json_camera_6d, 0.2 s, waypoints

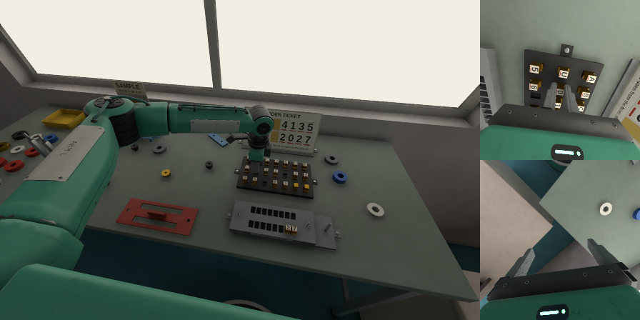R 602 92 378, 1 70 71, -70 -50 50, 110. L 59 29 707, 1 70 72, 18 -71 68, 15. Base. Camera 568, 0 -70 -72
{"right": {"position": [0.602, 0.092, 0.378], "rotation": [-0.711, 0.506, -0.489, -0.703, -0.505, 0.501], "gripper": 0.110}, "left": {"position": [0.059, 0.029, 0.707], "rotation": [-0.984, -0.123, 0.128, 0.177, -0.708, 0.683], "gripper": 0.015}, "base": [0.000, 0.000, 0.000]}

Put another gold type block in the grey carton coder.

{"right": {"position": [0.602, 0.092, 0.378], "rotation": [-0.711, 0.506, -0.489, -0.703, -0.505, 0.501], "gripper": 0.110}, "left": {"position": [0.061, 0.013, 0.687], "rotation": [-0.984, -0.122, 0.129, 0.177, -0.709, 0.682], "gripper": 0.009}, "base": [0.000, 0.000, 0.000]}
